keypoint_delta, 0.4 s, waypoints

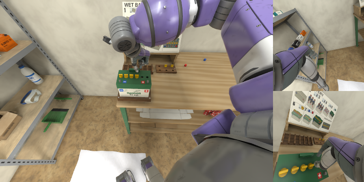R 13 316 381, 1 100 0, 62 -1 78, 7, tips 13 30 124, 16 63 125, 7 43 69, -10 41 62. L -479 273 -15, 0 100 0, 46 0 -89, 96, tips 15 12 123, 21 -106 124, 4 -106 125, -13 -107 122. Base. Head -27 53. Camera 1368, 0 80 60, 100 0 0

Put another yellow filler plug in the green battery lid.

R545519547507501503505498515t500500500i499501500m499501504r500499503 L500500500501499500501500500 B500500500 E500500
